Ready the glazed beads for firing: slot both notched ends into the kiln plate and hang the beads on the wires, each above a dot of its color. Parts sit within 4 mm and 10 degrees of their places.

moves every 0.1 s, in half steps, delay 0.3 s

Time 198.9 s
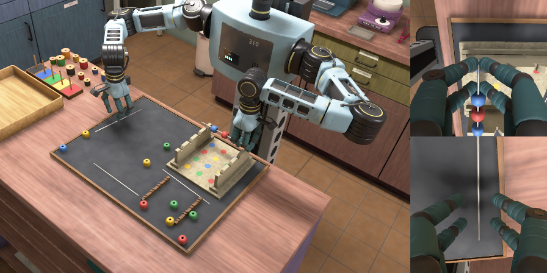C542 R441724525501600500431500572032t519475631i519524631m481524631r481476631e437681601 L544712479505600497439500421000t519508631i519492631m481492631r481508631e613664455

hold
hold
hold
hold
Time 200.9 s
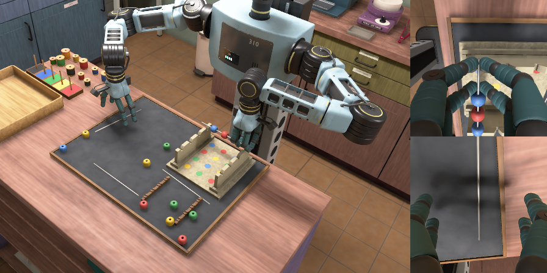C542 R441724525500600500431500572108t519438632i519562632m481562632r481437632e437681600 L544713479505600497439500421000t519508631i519492631m481492631r481508631e613664455

Rt500512496i500489498m500489498r500510499 L502518501501500502500
Rt500513489i500488491m500488491r500511494 L501512502
Rt500517483i500485486m500485486r500512488 L501508502
Rt500514484i500484483m500484483r500517482 L502504501
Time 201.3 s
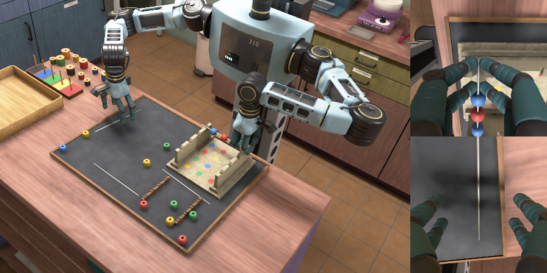C542 R441724525500600500431500572077t519454630i519548631m481548631r481451631e437681600 L544716479504600497439500420000t519508631i519492631m481492631r481508631e614665455

Rt500510489i500487487m500487487r500514485 L502502501
Rt500509494i500491490m500491490r500511489
Rt500509497i500492494m500492494r500509493
Rt500510499i500492497m500492497r500508496
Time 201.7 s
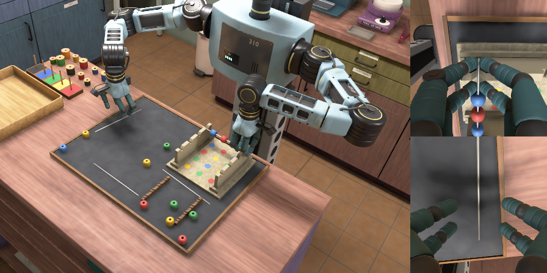C542 R441724525500600500431500572044t519471613i519532617m481532617r481466618e437681600 L544717479504600497439500420000t519508631i519492631m481492631r481508631e614666455

Rt500505500i500490499m500490499r500509498
Rt500505500r500511500
Rt500505500r500505500
Ri500495500m500495500r500505500
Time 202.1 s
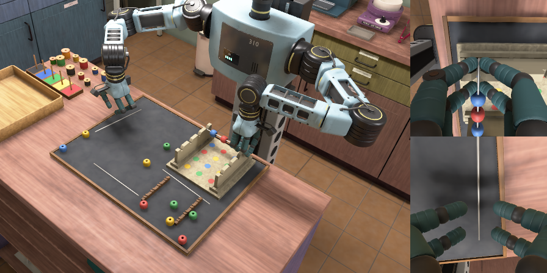C542 R441724525500600500431500572023t519482609i519522609m481522610r481477610e437681600 L544717479504600497439500420000t519508631i519492631m481492631r481508631e614666455

Rt500501499i500497499m500497499r500502499
Rt500503498i500494497m500494497r500506497
Rt500501500i500499500m500499500r500502500
Rt500500501
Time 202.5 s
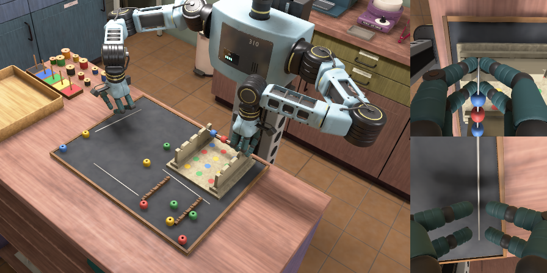C542 R441724525500600500431500572010t519487609i519514609m481514609r481485609e437681600 L544717479504600497439500420000t519508631i519492631m481492631r481508631e614666455

Rt500499501
hold
R501500502 Lt500497499m500504498r500495498
R501518502 Lt500499499i500502499m500502499r500498499
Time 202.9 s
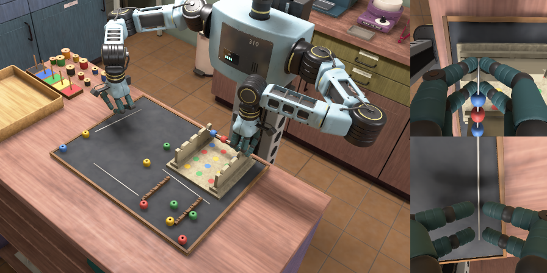C542 R441724525500600500431500572008t519488609i519512609m481512609r481488609e437681600 L544717479504600497439500420000t519508631i519492631m481492631r481508631e614666455

R501538502 L501500502500502500500t500501500i500499500m500499500r500501500
R502544499 Lt500503500i500497500m500497500r500503500
R502536499 Lt500505500i500495500m500495500r500505500
R502530499 L502492501501500502500t500513500i500486500m500487500r500513500
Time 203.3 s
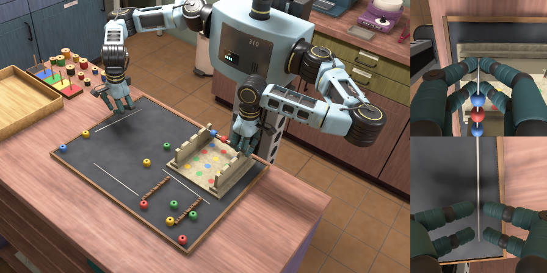C542 R441726525500600500431500572008t519488609i519513609m481513609r481487609e437681601 L544717479504600497439500420000t519508631i519492631m481491631r481508631e614666455

R502530501 L504484501503498503500i500488500m500489500
R503530503 L504470499506498507500
R501526502 L502460499510498512500
R501520502 L493456506514500521500
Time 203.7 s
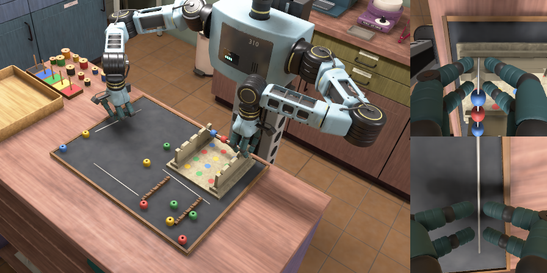C542 R441733525500600500431500572008t519488609i519513609m481513609r481487609e438683601 L544716479503600498439500421022t519520631i519481631m481481631r481518631e615666455

R501514502 L482460518521500527500
L465472529527500536500
R502502501 L453486539531500541500
L454504536528500540500
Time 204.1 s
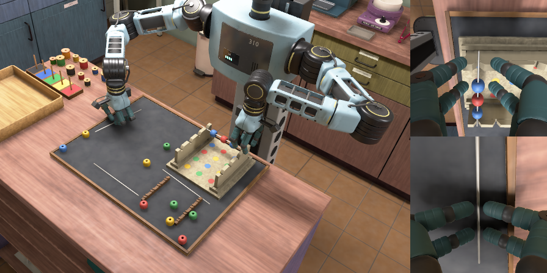C542 R441737525500600500431500572008t519488609i519513609m481513609r481487609e438685601 L543710480493600505439500420029t519522631i519478631m481478631r481522631e620664457

L463520532524500531500
L477532519514500519500e514512506
L487536512
Rt500499500 L495530506
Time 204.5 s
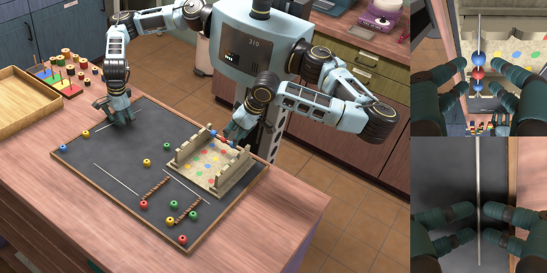C542 R441737525500600500431500572008t519488609i519513609m481513609r481488609e438685601 L535709486473594521439500421029t519522631i519478631m481478631r481522631e624667459

L501522504501500502500
L502512501
hold
hold
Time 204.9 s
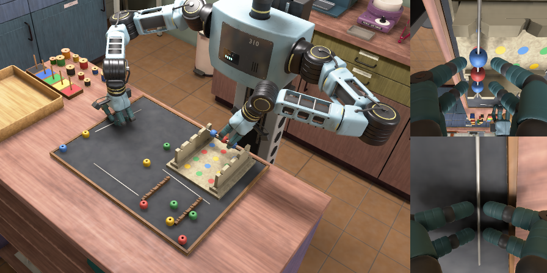C542 R441737525500600500431500572009t519487609i519513609m481513609r481488609e438684601 L533715488469592524439500421029t519522631i519478631m481478631r481522631e625668459

L501500502
hold
Rr500499500
Rt500505500i500495500m500495500r500505500 Lt500496500i500505500m500504500r500495500
R502504501500498500500
R501506502t500505500i500495500m500495500 L501498502500502500500t500496500i500505500m500504500
Rt500505500i500495500m500495500r500505500 Li500504498m500504499r500496499
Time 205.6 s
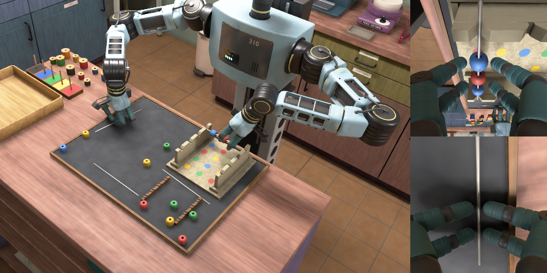C542 R441737525500600500431500572009t519487609i519513609m481513609r481488609e438684601 L533715488469592524439500421029t519522631i519478631m481478631r481522631e625668459

Rt500503500i500497500m500497500r500502500 L502498501t500495499i500509497m500508498r500492498
Ri500498499m500498499r500502499 L504498499t500493497i500512495m500511496r500489496
Rt500502499i500496498m500496498r500504498 L507498496500498500500i500510497
Ri500497498 L512498492t500492498i500511497m500506498r500494498
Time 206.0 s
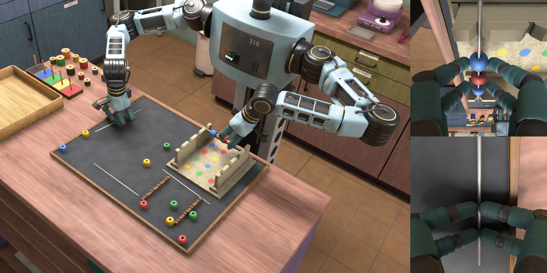C542 R441737525500600500430500572000t519493609i519508609m481507609r481492609e438684601 L533715488469592524439500421020t519519631i519482631m481482631r481517631e625668459

R501500502 L516500489t500493498
R501494502 L514500492
R501486502500502500500 L510502493t500494499i500510497m500499501r500501501
R501478502r500503498 L506500498t500496499i500508497m500497501r500503501
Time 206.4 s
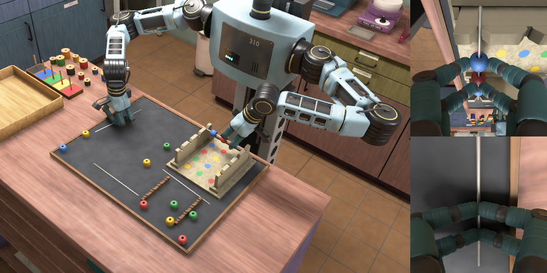C542 R441737525500600500430500572000t519495608i519505608m481505608r481495608e438684601 L534715487469592524439500421018t519517630i519483631m481492627r481507627e627668460

R501478502t500502499i500496498m500497498r500504498 Lt500497499i500506498m500496501r500504501
R502484501t500502498m500496497r500504497 Lt500498500i500504499m500495502r500505502
Li500503499m500495502r500505502
Lm500497501r500503501
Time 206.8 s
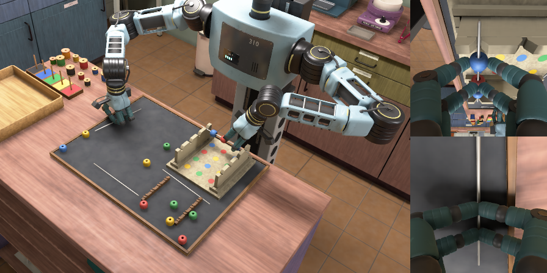C542 R441735525500600500431500572000t519495608i519506608m481505608r481495608e438684601 L536715486469592524439500421018t519517631i519483631m481491628r481508628e629668461

Lt500498499m500498501r500502501
Li500503499m500498500r500502500
Lt500499499i500502499
R501498502 Lm500499500r500501500
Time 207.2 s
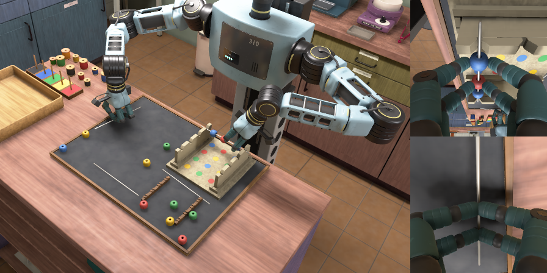C542 R441734525500600500431500572000t519495608i519505608m481505608r481495608e438684601 L536715486469592524439500421019t519518631i519483631m481487630r481513630e629668461

R501492502 Lt500499500i500501500m500501500r500499500
R502482501 L501500502500502500500t500501500i500499500m500499500r500501500
R505464496500502500500 Lt500504500i500497500m500497500r500503500
R508448491500506500500 L502498501t500505500i500495500m500495500r500505500
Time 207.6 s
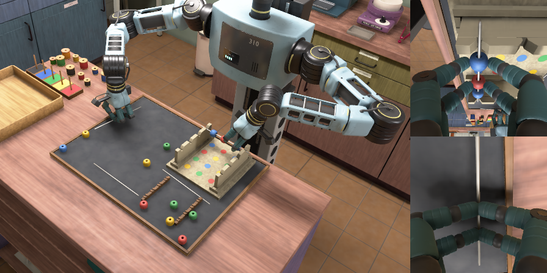C542 R441734525500600500431500572000t519495608i519505608m481505608r481495608e438683601 L536715486469592524439500421020t519518631i519482631m481485630r481514630e629668461

R513430486498510501500 L502492501t500503500i500496500r500505500
R517418480498514501500 L502484499500498500500m500496501r500505501
R521412473498518501500 L501472496m500497501
R527416463498522499500e491466448 L502464487498498499500m500497501
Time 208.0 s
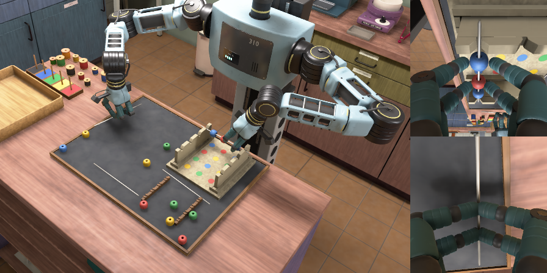C542 R441729524500600500432500573000t519495608i519505608m481505608r481495608e437682600 L536715486469592524439500421026t519521631i519480631m481483630r481517630e629668461

R537430448496528499500e491458442 L503464468497500497500r500502500
R547448434494536500500e496462430 L505470444494500493500
R559468416492544500500e504472415 L507484417493500490500r500501500
R568484405492550500500e512482407 L508496393490500486500
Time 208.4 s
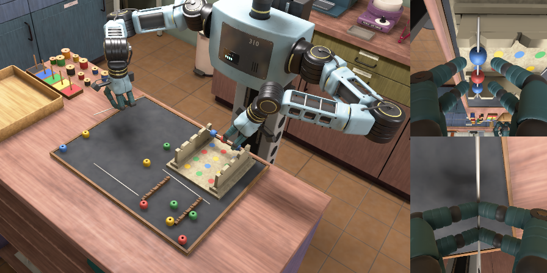C542 R445714519500600498441501580000t519495608i519505608m481505608r481495608e436677592 L536711484469592523439500420029t519522631i519477631m481479631r481521631e629666461

R571494396492552500500e521490400 L510504378487500485500
R575498394491554498500e530494395 L510508372487500483500
R577500392489554499500 L512508369487500483500
R577500392489554499500 L510508370485500484500
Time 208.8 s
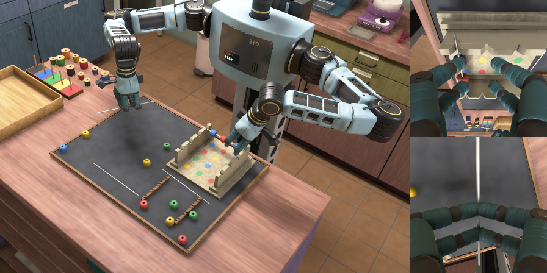C542 R454708505499600495463504593000t519495608i519505608m481505608r481495608e437673577 L537708470475595520439500421029t519522631i519477631m481478631r481522631e627666460

R577500392490554501500 L510508370485500484500
R577500394488554501500 L510510370485500484500
R577500394488556501500 L512510369485500484500e449490482
R575500394487554500500 L510510372485500484500
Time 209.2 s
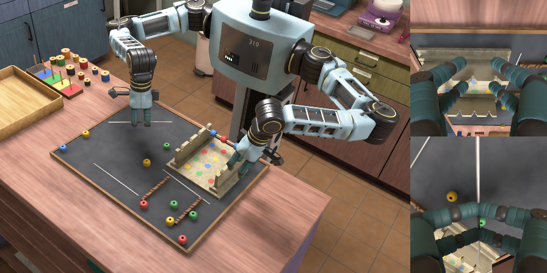C542 R467708486497600491493509599000t519495608i519505608m481505608r481495608e445672559 L539710447484598513439501421029t519522631i519477631m481478631r481522631e621666457

R574502397489554499500 L510508378485500484500
R569508402489550499500 L508506391485500486500
R561522415490544501500 L507504417488498489500
R549536431490538501500 L504502443490498493500
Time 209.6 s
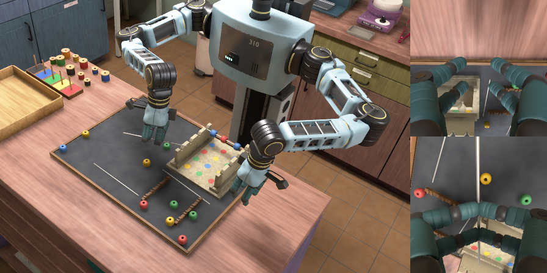C542 R478708470493599488521513597000t519495608i519505608m481505608r481495608e454671546 L541711428492599508439501421029t519522631i519477631m481478631r481522631e615665455

R535554450492530500500 L502500470
R525566465494524500500 L500500487
R517574474494518500500
R515576481496514499500
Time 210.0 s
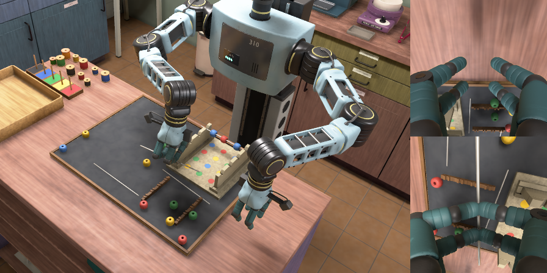C542 R489711454490598486546518587000t519495608i519505608m481505608r481495608e469669534 L542713412499600502439501421029t519522631i519477631m481478631r481522631e606664454

R513572486496510499500
R510564491498508501500
R503550497
R502536501
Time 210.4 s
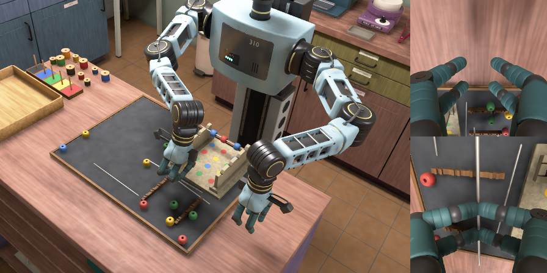C542 R493724448488598484557520580000t519495608i519505608m481505608r481495608e479674530 L542713410500600500439500420029t519522631i519477631m481478631r481522631e605664454

R501522502
R501512504
hold
R499500504
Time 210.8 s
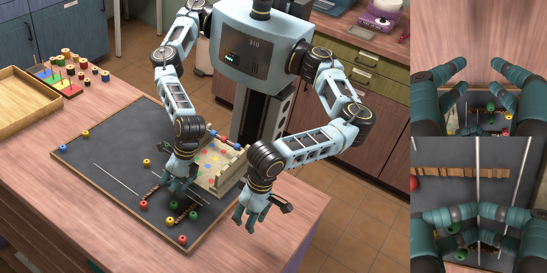C542 R494732447487598484559520578000t519495608i519505608m481505608r481495608e481677530 L542713410500600500439500420029t519522631i519477631m481478631r481522631e606664454

hold
hold
hold
hold
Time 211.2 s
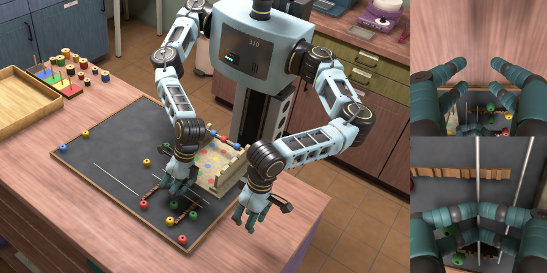C542 R494734446487598484559521578000t519495608i519505608m481505608r481495608e481677530 L542713410500600500439500420029t519522631i519477631m481478631r481522631e606664454

L497496505
R498498507
hold
hold
Rt500502499i500497498m500495496r500505496
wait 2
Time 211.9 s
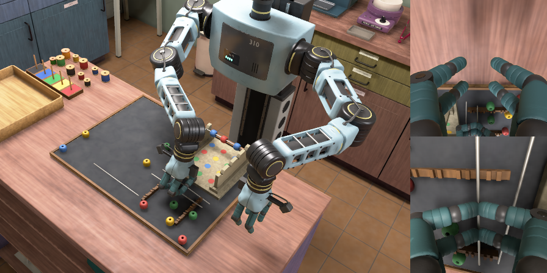C542 R493734447487598484559521578000t519495608i519505608m481505608r481495608e481678530 L542713410500600500439500420029t519522631i519477631m481478631r481522631e605664454

L497498520502500501500
L493496540503500503500
L487494570506500507500
L485492596507500510500
